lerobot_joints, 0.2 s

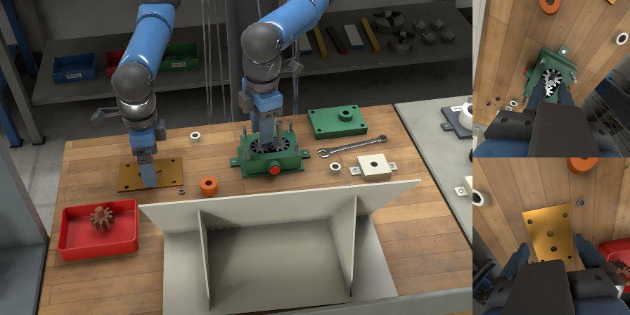R joints 5 16 79 0 -95 -100, 536 -252 33, 0 0 -100, 100 9 0, 94. L joints -27 20 83 0 -103 -39, 505 -3 87, 1 0 -100, -92 -40 -1, 30. Torso joints 818. Base. Camera 1353 -45 839, -72 -1 -70, 2 100 -4
{"right_j1.pos": 4.5, "right_j2.pos": 16.1, "right_j3.pos": 79.2, "right_j4.pos": -0.1, "right_j5.pos": -95.1, "right_j6.pos": -99.9, "right_grip.pos": 100, "left_j1.pos": -27.3, "left_j2.pos": 19.9, "left_j3.pos": 83.4, "left_j4.pos": -0.1, "left_j5.pos": -102.9, "left_j6.pos": -39.3, "left_grip.pos": 32, "t1.pos": 817.8, "forward.pos": 0.0, "left.pos": 0.0, "turn_left.pos": 0.0}

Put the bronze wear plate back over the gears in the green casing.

{"right_j1.pos": 4.9, "right_j2.pos": 16.5, "right_j3.pos": 76.4, "right_j4.pos": -0.2, "right_j5.pos": -92.6, "right_j6.pos": -100.3, "right_grip.pos": 100, "left_j1.pos": -24.9, "left_j2.pos": 20.5, "left_j3.pos": 88.3, "left_j4.pos": 0.1, "left_j5.pos": -108.9, "left_j6.pos": -43.6, "left_grip.pos": 43, "t1.pos": 817.7, "forward.pos": -0.1, "left.pos": 0.1, "turn_left.pos": 0.0}
